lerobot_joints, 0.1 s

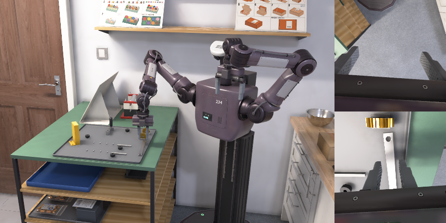R joints -6 123 7 136 -65 22 104, 331 -318 51, 0 0 -100, -66 75 0, 30. L joints 8 147 29 111 82 114 -62, 259 165 384, 0 0 -100, 0 100 0, 110. Torso joints 631. Base. Camera 1447 940 779, -68 -66 -33, -70 72 2
{"right_j1.pos": -5.7, "right_j2.pos": 122.9, "right_j3.pos": 6.7, "right_j4.pos": 136.3, "right_j5.pos": -65.1, "right_j6.pos": 22.0, "right_j7.pos": 103.5, "right_grip.pos": 27, "left_j1.pos": 8.1, "left_j2.pos": 146.6, "left_j3.pos": 28.6, "left_j4.pos": 111.3, "left_j5.pos": 82.1, "left_j6.pos": 114.5, "left_j7.pos": -62.3, "left_grip.pos": 100, "t1.pos": 631.4, "forward.pos": 0.0, "left.pos": 0.0, "turn_left.pos": 0.0}

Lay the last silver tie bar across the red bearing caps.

{"right_j1.pos": -9.5, "right_j2.pos": 122.2, "right_j3.pos": 6.3, "right_j4.pos": 136.1, "right_j5.pos": -63.2, "right_j6.pos": 18.1, "right_j7.pos": 103.8, "right_grip.pos": 27, "left_j1.pos": 8.1, "left_j2.pos": 146.6, "left_j3.pos": 28.6, "left_j4.pos": 111.3, "left_j5.pos": 82.0, "left_j6.pos": 114.5, "left_j7.pos": -62.3, "left_grip.pos": 100, "t1.pos": 631.4, "forward.pos": 0.0, "left.pos": 0.0, "turn_left.pos": 0.0}
